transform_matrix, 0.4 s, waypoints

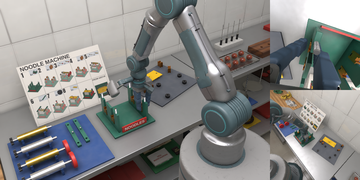R 486 -22 67, 0 0 -100, 21 98 0, 24. Base. Camera -326 705 928, 62 -54 -57, -68 -73 -5
matrix: -0.977 0.212 0.002 0.486 0.212 0.977 0.003 -0.022 -0.002 0.004 -1.000 0.067; gripper: 0.024
base: 0.000 0.000 0.000

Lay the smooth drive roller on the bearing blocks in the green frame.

matrix: -0.977 0.212 -0.003 0.486 0.212 0.977 -0.002 -0.016 0.002 -0.003 -1.000 0.125
